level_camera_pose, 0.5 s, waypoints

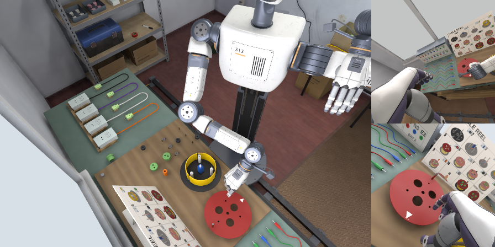R 151 1093 408, 0 100 1, -76 1 -65, 42, tips 15 8 124, 15 86 125, 6 43 74, -10 40 66, -21 39 60. L 422 609 523, 0 100 0, 46 0 89, 96, tips 15 12 123, 21 -106 124, 4 -106 125, -13 -107 122, -28 -104 102. Base. Camera 1177, -5 81 58, 100 7 0
R538773352500600501424501435042t500500500i500500500m500500500r500500500l500500500 L605652381500600500546500589096t500500500i500500500m500500500r500500500l500500500 B500500500

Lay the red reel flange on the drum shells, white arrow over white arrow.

R544779342500600500423500436042m500500499l500499500 L606652381500600500546500589096
